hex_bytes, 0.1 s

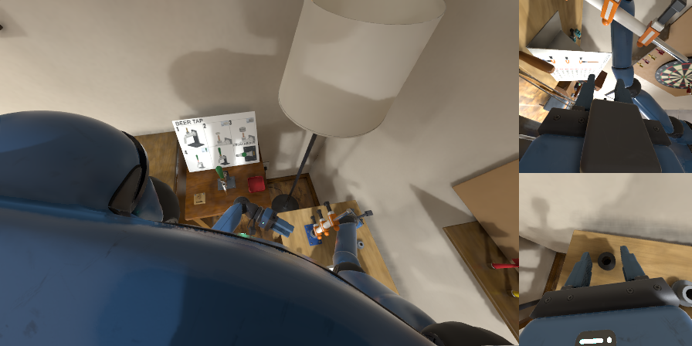R 535 957 259, 61 71 35, 50 0 -87, 53. L 120 740 137, 88 9 -47, 21 -95 22, 38. Base. Camera 996, 0 87 49, 100 0 0

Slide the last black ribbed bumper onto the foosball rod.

7EA7FE829800800800DD9800800800800800800988800800800
